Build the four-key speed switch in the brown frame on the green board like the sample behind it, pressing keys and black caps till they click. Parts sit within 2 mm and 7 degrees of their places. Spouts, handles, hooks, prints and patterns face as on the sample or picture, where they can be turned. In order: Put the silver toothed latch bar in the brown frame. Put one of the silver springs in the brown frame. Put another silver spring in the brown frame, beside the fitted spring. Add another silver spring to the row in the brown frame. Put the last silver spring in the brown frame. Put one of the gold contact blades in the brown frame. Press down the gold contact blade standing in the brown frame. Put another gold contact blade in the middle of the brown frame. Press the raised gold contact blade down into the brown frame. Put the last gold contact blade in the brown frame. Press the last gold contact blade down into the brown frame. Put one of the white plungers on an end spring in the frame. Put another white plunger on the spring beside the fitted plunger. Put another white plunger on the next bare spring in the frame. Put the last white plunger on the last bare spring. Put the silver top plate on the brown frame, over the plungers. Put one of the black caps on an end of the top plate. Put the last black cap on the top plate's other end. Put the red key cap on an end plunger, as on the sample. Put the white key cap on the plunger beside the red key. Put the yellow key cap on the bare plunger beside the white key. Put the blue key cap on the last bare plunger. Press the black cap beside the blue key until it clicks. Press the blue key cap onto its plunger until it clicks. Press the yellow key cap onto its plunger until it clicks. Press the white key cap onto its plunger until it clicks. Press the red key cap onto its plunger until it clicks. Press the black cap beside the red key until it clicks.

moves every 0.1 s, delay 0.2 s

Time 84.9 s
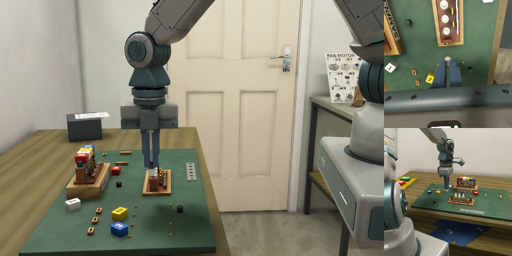C514 R478567433500600500600500506006e540452404

R497499550e487505523
R498513540e483511518
R499524527e482515514
R499524513e486513509
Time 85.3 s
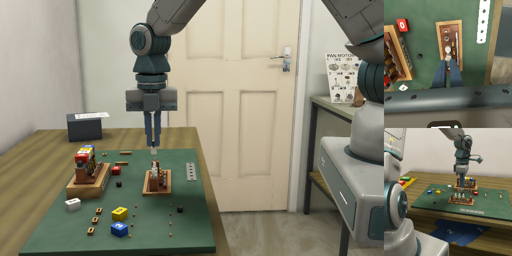C514 R477563453500600500600500506006e537452415

R500517504e491509504
R500509500e496504501
Re498502500
R500500500499500500500
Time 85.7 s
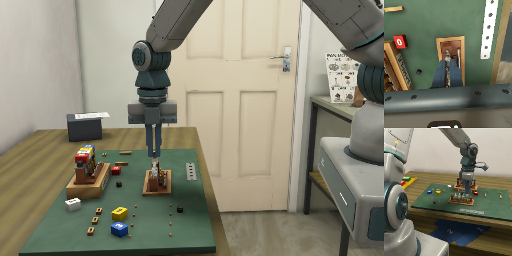C514 R477572460501600500600499506006e531457420

hold
hold
R500501500
R500503500
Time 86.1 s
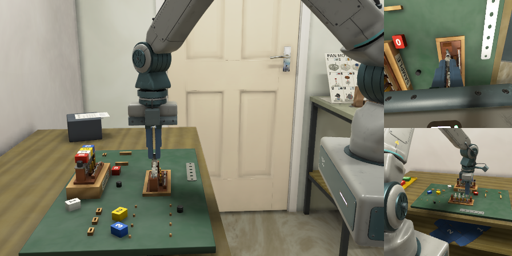C514 R477573460500600499600500506006e530457420

R500505500
R500506500
R501506500
R500505500
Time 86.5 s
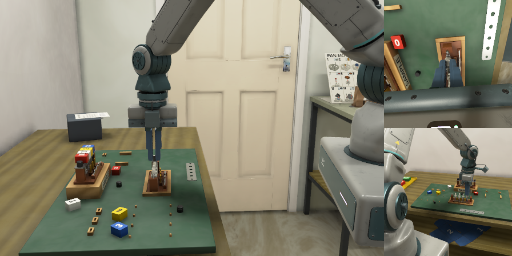C514 R477575460500600499600500506006e530458420

R500503500
hold
hold
R500500500
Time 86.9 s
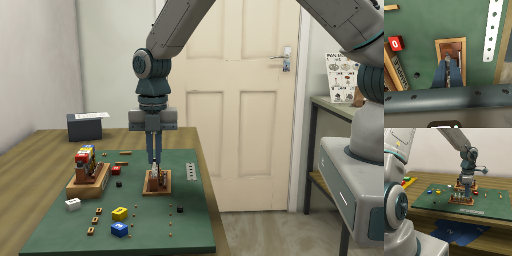C514 R477577460500600499600500506006e529459420

R500500500500499500519
hold
hold
hold
hold
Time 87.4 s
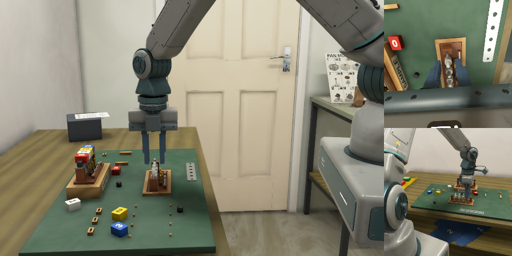C514 R477577460500600499600500507025e529459420

R500501499
R500501498501500500500
R500502496
R499503494
R499505495
R499505496
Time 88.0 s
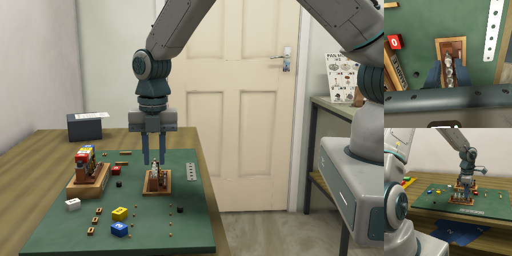C514 R477577459500600500600500507025e529459420

R500505498
R501504499
R501503500
R501503500
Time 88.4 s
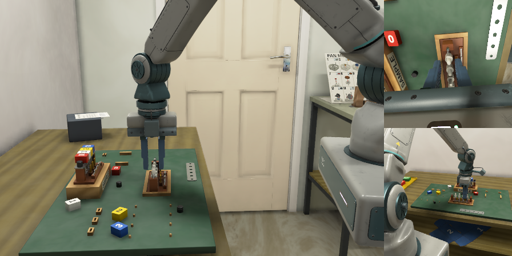C514 R476579457500600500600500507025e528460419

hold
R502503500
hold
hold
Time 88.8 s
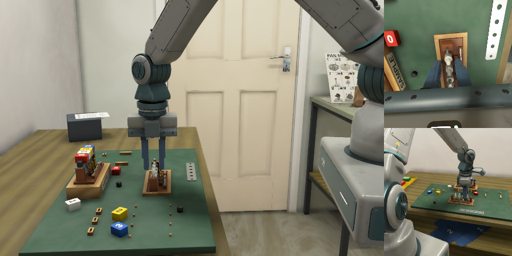C514 R477579457500600500600500507025e528460419

hold
R500501500
R500498500
R500492500
R501485501
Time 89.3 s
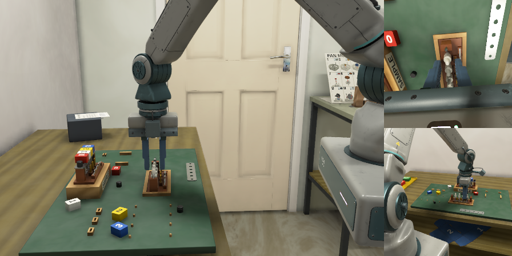C514 R477579457501600500600499507025e528460419

R508478505
R516477511
R529489520500501500500
R538505525
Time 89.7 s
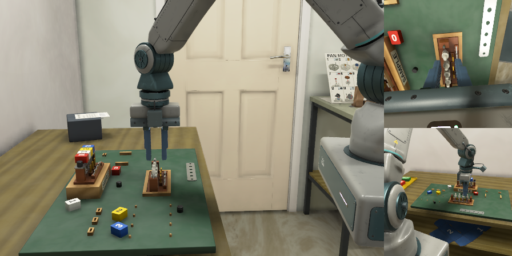C514 R479572458500600500600500507025e532456419

R539519525500501500500
R533525521500501500511
R521523514e492507513
R510517507
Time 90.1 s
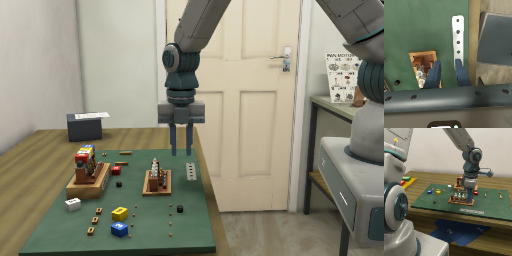C514 R494575468500600500600500505025e536451425

R504509502
hold
hold
hold
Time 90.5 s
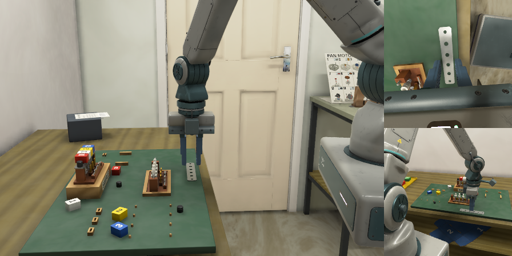C514 R499582471500600500600500505033e534453430

hold
hold
R499506500
R499512500
R500512500
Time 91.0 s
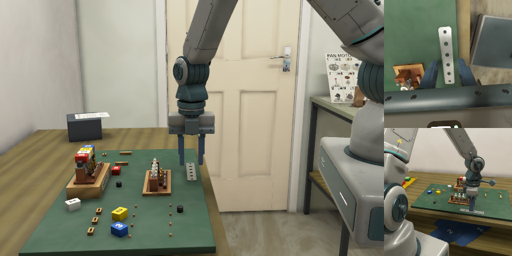C514 R498582471500600500600500505036e534453429

R500508500
R500505500
R500503500
hold
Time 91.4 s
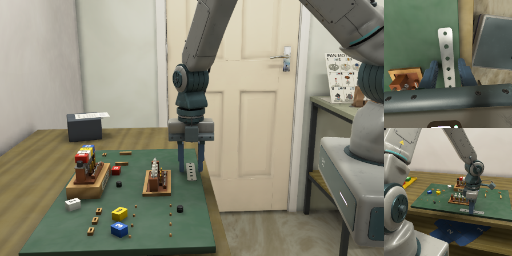C514 R498586471500600500600500505036e531456431

R500501500500500500480
hold
hold
hold
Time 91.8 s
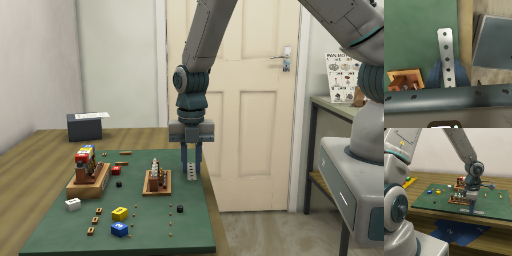C514 R498587471500600500600500505021e531456431

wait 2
R499494498
R496487496
R488478489
R478472480
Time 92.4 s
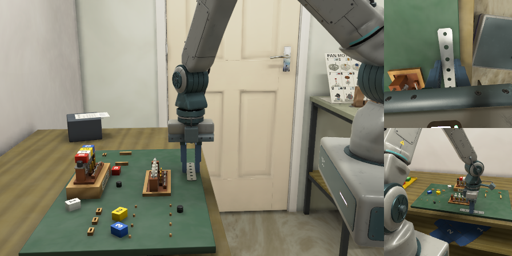C514 R498586471500600500600500505022e531456431

R470469473500499500500
R468472470
R468481471
R471492473500499501500
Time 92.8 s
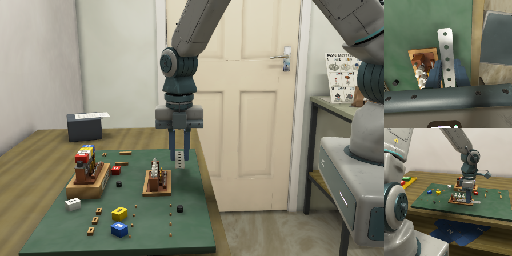C514 R490575463500600500600500506022e535452422

R480504482
R491510492
R497508498
hold
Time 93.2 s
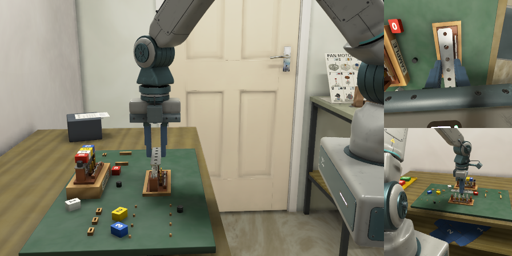C514 R478571452500600501600500507022e534454415

hold
hold
hold
R500502500
R500503500
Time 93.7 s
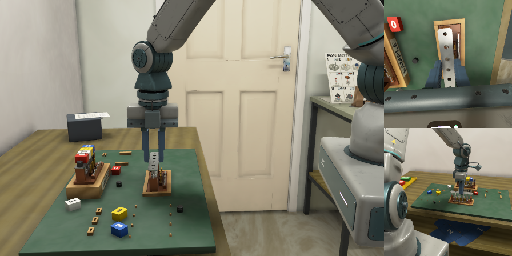C514 R477573452499600500600501507022e533456415

R500504500
R501504500
R501504500
R500503500
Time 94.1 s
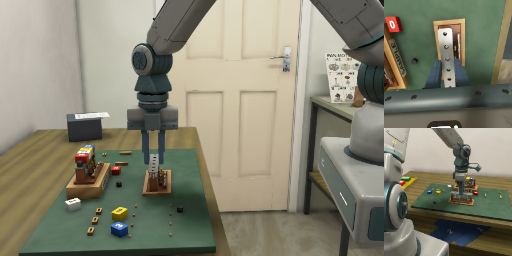C514 R477574452499600500600501507022e533456415

R499503500
R500504500
R500505501
R500506501
